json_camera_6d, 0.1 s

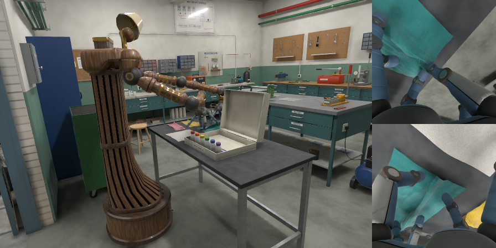R 153 19 2026, 5 97 26, -26 -23 94, 56, tips 0 -37 179, 146 0 157, 0 38 179, -146 0 157. L 344 -25 2116, 5 96 26, -29 -23 93, 0, tips 0 -8 175, 116 0 177, 0 -26 175, -124 0 174. Base. Camera 590, -5 -97 -26
{"right": {"position": [0.153, 0.019, 2.026], "rotation": [-0.965, 0.116, -0.236, -0.257, -0.234, 0.938], "gripper": 0.056, "thumb": [0.000, -0.037, 0.179], "index": [0.146, 0.000, 0.157], "middle": [0.000, 0.038, 0.179], "ring": [-0.146, 0.000, 0.157]}, "left": {"position": [0.344, -0.025, 2.116], "rotation": [-0.955, 0.127, -0.269, -0.292, -0.234, 0.927], "gripper": 0.000, "thumb": [0.000, -0.008, 0.175], "index": [0.116, 0.000, 0.177], "middle": [0.000, -0.026, 0.175], "ring": [-0.124, 0.000, 0.174]}, "base": [0.000, 0.000, 0.000]}

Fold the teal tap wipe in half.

{"right": {"position": [0.153, 0.018, 2.027], "rotation": [-0.965, 0.116, -0.234, -0.255, -0.234, 0.938], "gripper": 0.056, "thumb": [0.000, -0.037, 0.179], "index": [0.146, 0.000, 0.157], "middle": [0.000, 0.037, 0.179], "ring": [-0.146, 0.000, 0.157]}, "left": {"position": [0.344, -0.029, 2.115], "rotation": [-0.955, 0.125, -0.270, -0.292, -0.234, 0.927], "gripper": 0.000, "thumb": [0.000, -0.019, 0.167], "index": [0.117, 0.000, 0.176], "middle": [0.000, -0.007, 0.164], "ring": [-0.129, 0.000, 0.171]}, "base": [0.000, 0.000, 0.000]}
